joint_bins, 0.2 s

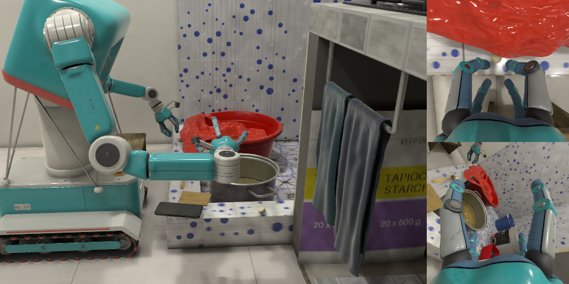R joints 37 25 7 75 108 -89 -21, 516 -199 405, 4 100 -7, 94 -1 33, 126, tips 0 -73 123, 72 0 123, 0 72 123, -72 0 123. L joints -3 25 22 89 49 -45 104, 342 535 174, 48 -1 -88, 61 -71 35, 40, tips 0 27 123, 26 0 123, 0 -26 123, -26 0 123. Torso joints 23. Camera 413 -1346 859, 6 93 -37, 100 -7 0

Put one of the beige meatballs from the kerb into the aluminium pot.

128 128 128 128 128 128 128 255 128 128 128 128 128 128 128 128 128 128 128 128 140 134 122 104 143 136 105 80 128 128 128 128 128 128 128 128 128 128 128 128 128
